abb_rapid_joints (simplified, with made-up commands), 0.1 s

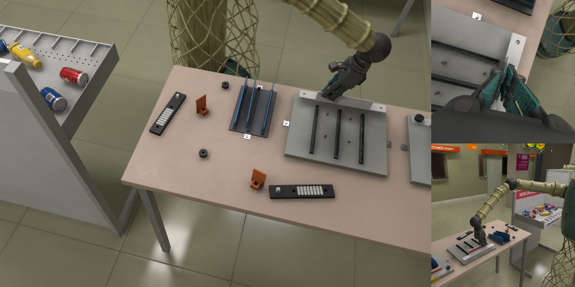R joints 98 12 50 72 -65 -75 6, 818 -57 87, -23 -21 -95, -68 73 0, 3. Torso joints 807. Base. Camera 1289 -842 990, -47 31 -83, 54 84 1
MoveAbsJ [98.1,12.4,50.4,72.3,-65.4,-75.4,6.5], v10, fine, tool0;
g_MoveTo 3.1;
Set_torso [807.2];
Set_base [0.0,0.0,0.0];

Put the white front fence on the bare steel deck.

MoveAbsJ [97.5,12.2,50.4,71.3,-65.0,-75.8,5.6], v40, fine, tool0;
g_MoveTo 0.0;
